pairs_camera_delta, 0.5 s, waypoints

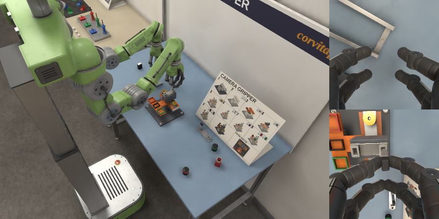R 56 -140 1379, 3 63 78, 84 -44 32, 3, tips 18 -8 146, 18 11 147, -18 5 145, -18 -4 145. L -46 -285 1591, 1 64 76, 50 -66 55, 34, tips 18 25 146, 18 -25 146, -18 -25 146, -18 24 146. Base. Camera 1174, -1 -64 -77

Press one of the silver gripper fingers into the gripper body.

R: position x=-1 y=+7 z=+6 rotation rx=+0.5 ry=+0.7 rz=+0.1 grip=-3 thumb thumb_x=+0 thumb_y=+25 thumb_z=-15 index index_x=+0 index_y=-39 index_z=-26 middle middle_x=+0 middle_y=-33 middle_z=-23 ring ring_x=+0 ring_y=+33 ring_z=-23 | L: grip=+1 thumb thumb_x=+0 thumb_y=+0 thumb_z=+0 index index_x=+0 index_y=+0 index_z=+0 middle middle_x=+0 middle_y=+0 middle_z=-1 ring ring_x=+0 ring_y=+0 ring_z=-1 | base forward=+0 left=+0 turn_left=+0.0
